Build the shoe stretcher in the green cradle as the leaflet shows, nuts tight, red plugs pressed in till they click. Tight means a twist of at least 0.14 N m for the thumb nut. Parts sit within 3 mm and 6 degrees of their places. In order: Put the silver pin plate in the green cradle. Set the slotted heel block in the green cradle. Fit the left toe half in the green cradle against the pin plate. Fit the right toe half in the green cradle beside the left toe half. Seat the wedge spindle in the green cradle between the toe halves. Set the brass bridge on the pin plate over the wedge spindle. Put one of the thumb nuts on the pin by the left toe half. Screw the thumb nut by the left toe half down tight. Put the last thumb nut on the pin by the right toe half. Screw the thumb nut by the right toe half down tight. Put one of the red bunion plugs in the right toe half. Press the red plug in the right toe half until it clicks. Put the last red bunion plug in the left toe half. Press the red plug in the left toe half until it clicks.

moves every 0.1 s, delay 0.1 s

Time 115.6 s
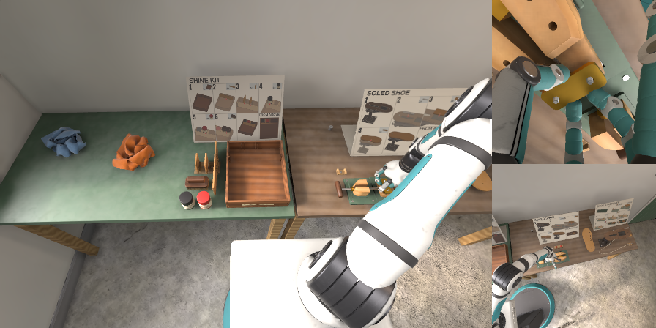C558 R641715362500600501400500499028t500479647i599468641m513518646r487518646l410471645e598571317

hold
Rt500506498i501500500m499496498r501495498
Rt500501500m500499500r500499500
Rt500499500m500501500r500501500
Rm501501500r499501500
Rt500499500i499500501
Rt500499500i500500501m501501500r499501500
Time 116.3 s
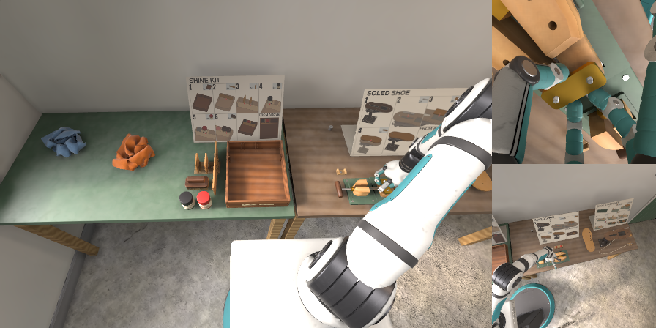C558 R641715362500600501400500499031t500478647i599468640m514520647r486520647l410471645e598570317

Rt500495500i499500501m503503500r497503500
Rt500494500
Rt500494500m502502500r498502500
Rt500496500
R500495499
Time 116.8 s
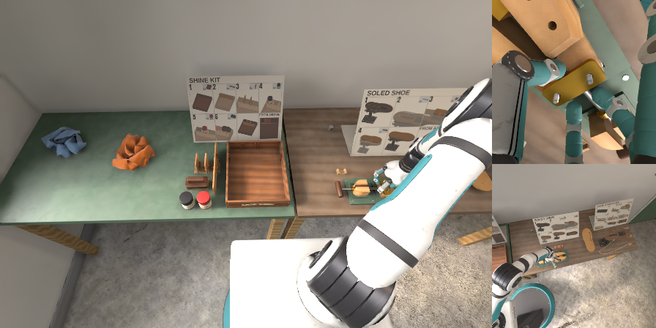C558 R641715361500600501400500499039t500473647i598468641m516522647r484522647l410471645e598570317

R500486499
R499478499t500501500i506498496l491497495
R499476500l487496492
R499481500i511496491l487496492
R499490499i509497493l488496492
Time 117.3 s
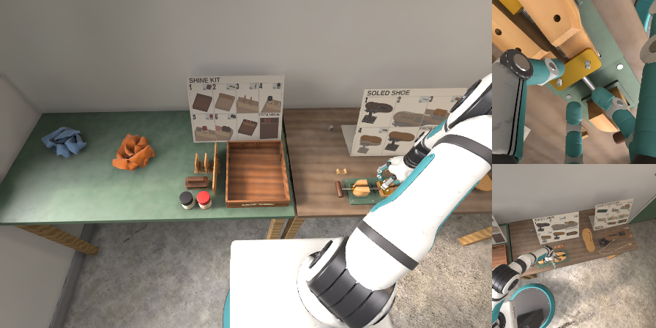C558 R641707362500600501400500499040t500472647i602467639m516522647r484523647l402468640e596565315

Ri506498495l491497494
Ri504499497l493498494
Ri505499496l494498495
Rt500499501i503499497m501501501r499501501
Rt500486504i497501502m508511504r492511504l502501502
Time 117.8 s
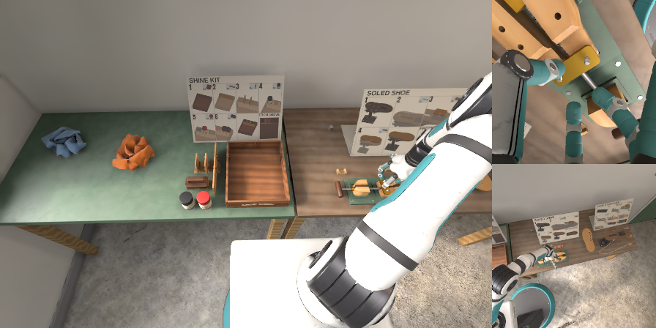C558 R641705361500600501400500499040t500472647i610464632m516522647r484523647l390464631e596564314

Rt500465506i487504510m521529506r479529506l514504511
Rt500451502i479507514m530541501r470541501l523507515
Rt500453496i479507513m529540496r471540496l522507513
Rt500470494i485505508
Rt500485495
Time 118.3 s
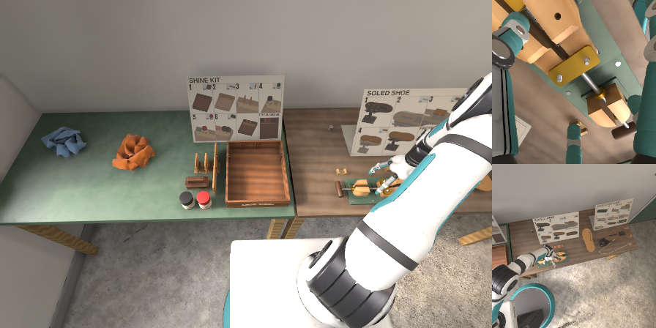C558 R641705361500600501400500499144t500419650i591471645m547564650r453564650l410471645e596564314

hold
Rm501502499
Rt500499500
B501495500
B503485500
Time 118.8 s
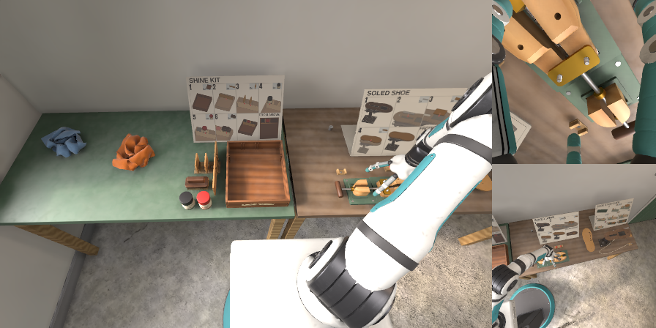C558 R641705362500600501400500499158t500409646i586472647m553572647r448572647l414472646e596564314

B505472500
R503501500500500500500 B507461500
B508452500
B510445500
B511439500
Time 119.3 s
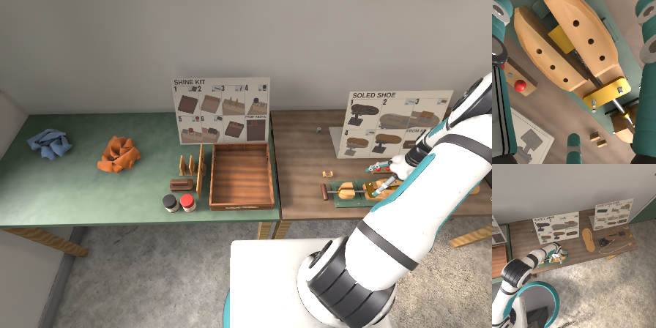C558 R642705362501600501400501499158t500409647i586472647m553573647r448572647l414472646e593564314

B512436499
B511435499
B511436500
B511440500
B510446500
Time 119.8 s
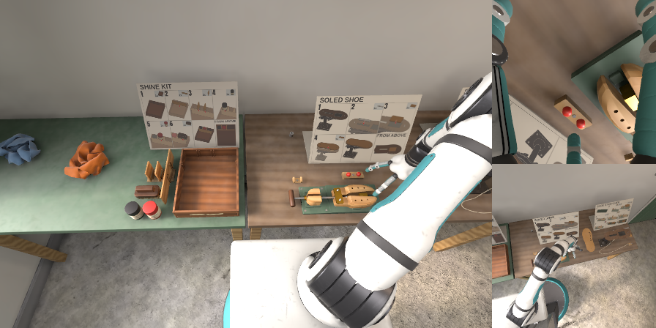C558 R641706362500600501400500499158t500409647i586472647m553573647r448572647l414472646e595564314

B508454500
B506464500
B505475500
B503486500
hold
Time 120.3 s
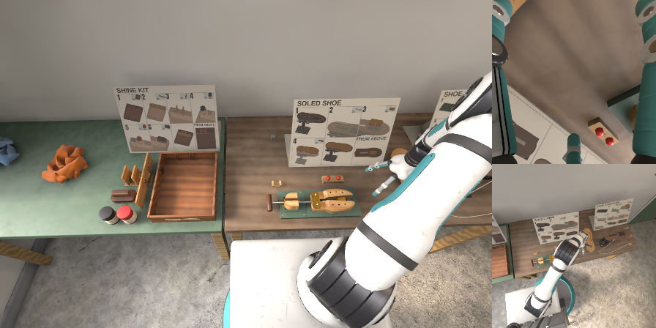C558 R640706361500600501400500499158t500409647i586472647m553573647r448572647l414472646e593564314

hold
hold
hold
hold
R494490503500499500500t500504500i496501500m498497500r502498499l504501500
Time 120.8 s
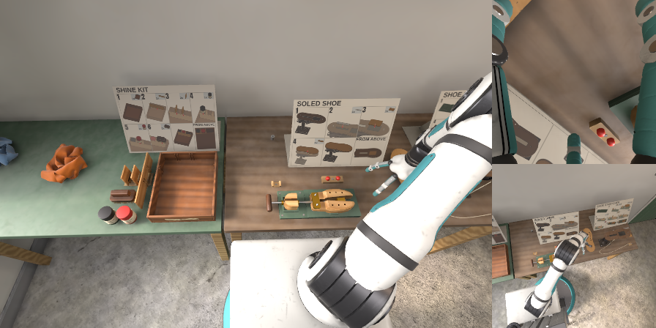C558 R641705362500600501400500499158t500409647i586472647m553573647r448572647l414472646e596564314

R486479508500498500500t500508500i493502500m496495500r504495499l507502500
R478467513500496500500t500510500i490503500m495492500r505493500l510503500
R473459517500493500500t500511500i490503500m494492500r506492500l510503500
R470453519500492500500t500509500i490503500m494491500r506492500l510504500
R469451520500491500500t500507500i490503500m494492500r507491500l510504500
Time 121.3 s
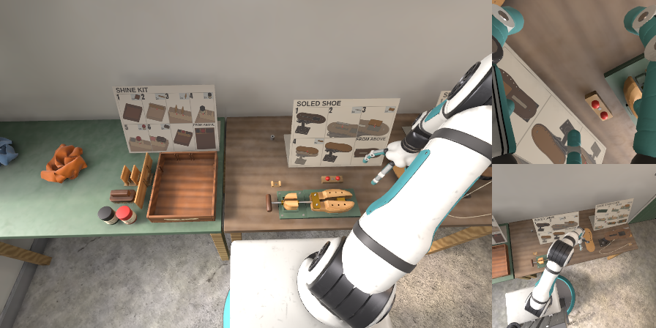C558 R633693367501600501400501493144t500420647i576475647m547565647r453565647l424475647e588556313

R470453520500492501500t500505500i490503500m494492500r507491500l511504500
R471456519500492501500t500505500i490503500m494492500r507490500l511503500
R471461518500492500500t500506500i490503500m494492500r507490500l511503500
R471465517500493500500t500507500i490504500m494491500r507490500l511503500
R470469516500494501500t500508500i490504500m494491500r507491500l511504500
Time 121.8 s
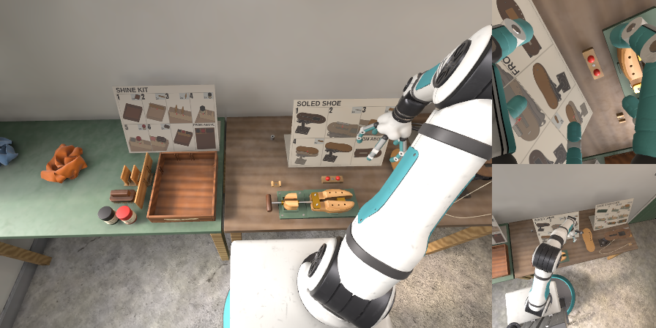C558 R616668379501600501403501477113t500431647i560480647m537551647r464550647l441481647e574545308

R469473515500494501500t500509500i490504500m493491500r507491500l511504500
R467476515500493501500t500509500i489503500m493491500r507490500l511504500
R465479515500493500500t500509500i489503500m493491500r507490500l511504500
R463483514500494500500t500509500i488504500m493490500r507490500l512504500
R462488514500494501500t500509500i488504500m493490500r507490500l512504500
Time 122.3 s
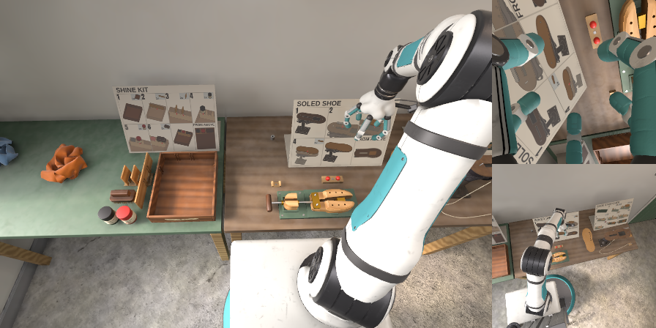C558 R598654387501600501406501465082t500445647i545485647m528538647r474536647l457486647e564540306

R459492514500494501500t500510500i488504500m493490500r507490500l512504500
R456495515500493500500t500511500i488504500m493490500r507490500l511504500
R452497517500492500500t500512500i488504500m493490500r507490500l511503500
R449499520500492501500t500512499i489504499m493490499r503495499l506502499
R450500524500492501500t500511499i494502499m496495499r503495499l506502499
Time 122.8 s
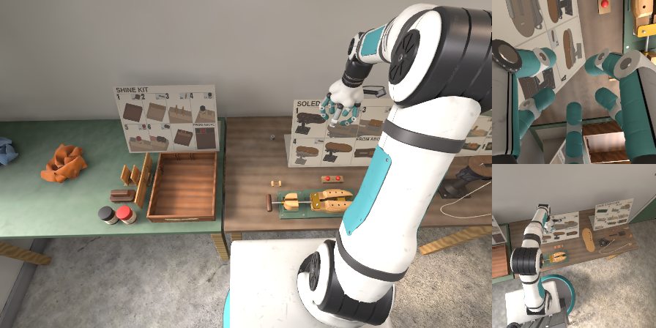C558 R574651396501600501412501453048t500461647i528491647m518524647r484522647l473491647e556540307

R452499528500492501500t500511500i495501500m496495500r502497500l504501500
R454499531500492500500t500511500i498501500m498498500
R457499534500492500500t500501499i495502498m497496498r503497498l504501498
R460499537500492501500t500504498i491503496m494492496r506492496l510503496
R464500538500492501500t500502500i499500500m500499500r501500500l501500500
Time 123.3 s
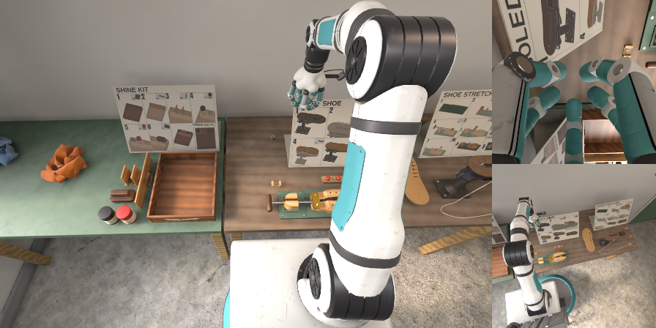C558 R549651413501600500420500440031t500474646i521494646m513518646r487518646l479493646e548546318

R469502536501493501500t500502500i499500500m500499500r500499500l500500501
R474505532501494500500t500504499i497501499m498498499r502498499l502501499
R479508527501494500500t500500501i503499501m502503501r498502501l497499501
R482511523501495501500t500499501i502499501m501502501r499501501l499500501
R485515520501496501500t500501499i499500499m499499499r501498499l502501499
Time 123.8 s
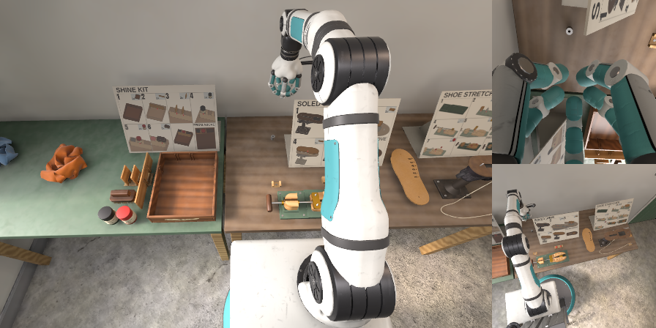C558 R534654430500600500428500431025t500477646i518494645m511515645r489515645l481494645e541561332

R487519517500496500500t500501500i503499501m501502501r498502501l498499501
R489524514500495500500
R491528511501495500500
R494533507501495501500
R497538505501496501500
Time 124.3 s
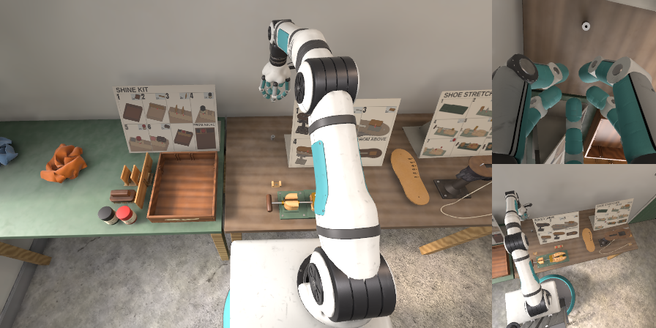C558 R527667439500600500434500425028t500477646i521493646m513518646r487518646l479493646e538575341

R499546502
R501552500
R502554497
R504552494
R506543492
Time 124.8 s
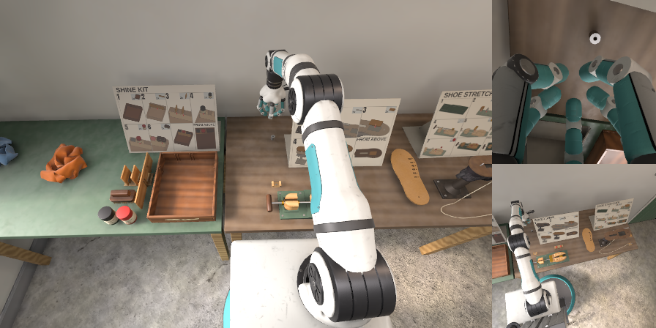C558 R526694439500600500436500423029t500477646i521493647m513518646r487518646l479493647e537588346

R508533489
R510521485
R511514482
R509510486
R505509492
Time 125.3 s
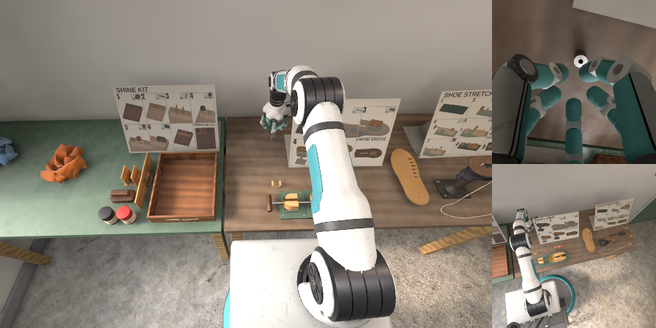C558 R531709433500600500436500423029t500477646i521493647m513518646r487518646l479493647e538591347

R502505497
hold
R501499499
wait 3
R502499499
hold
hold
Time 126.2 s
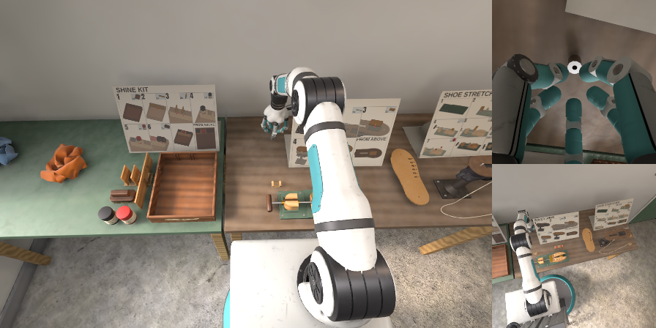C558 R532711432500600500436500423029t500477646i521493647m513518646r487518646l479493647e539591347

hold
R501508499
R501517499
R500523498
R500522499500499500500
R501518499
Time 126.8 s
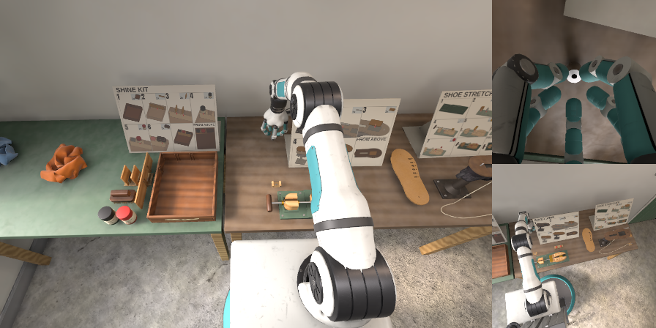C558 R532717432500600500436500423029t500477646i521493647m513518646r487518646l479493647e539595348

R501512499
R501505499
hold
R501499499
Rt500501500i498501500m499499500r501499500l501501500
